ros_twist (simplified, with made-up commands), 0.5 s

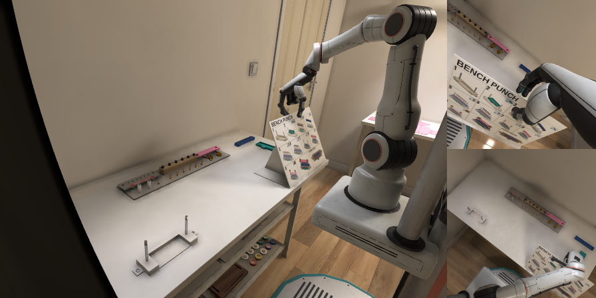R 506 -256 1065, -24 0 -97, 97 1 -24, 42, tips 22 34 176, 34 98 178, 9 98 178, -14 57 94, -31 55 85. Base. Camera -16 913 1406, 57 -71 -41, -76 -64 7

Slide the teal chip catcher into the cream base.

twist: {linear: {x: 0.000, y: 0.000, z: 0.100}, angular: {x: 0.00, y: 0.00, z: 0.00}}
gripper: {position: 0.043}
thumb: {thumb_x: 0.000, thumb_y: 0.000, thumb_z: 0.000}
index: {index_x: 0.000, index_y: 0.000, index_z: 0.000}
middle: {middle_x: 0.000, middle_y: 0.000, middle_z: 0.000}
ring: {ring_x: 0.000, ring_y: 0.000, ring_z: 0.000}
little: {little_x: 0.000, little_y: 0.000, little_z: 0.000}
cmd_vel: {linear: {x: 0.000, y: 0.000}, angular: {z: 0.000}}
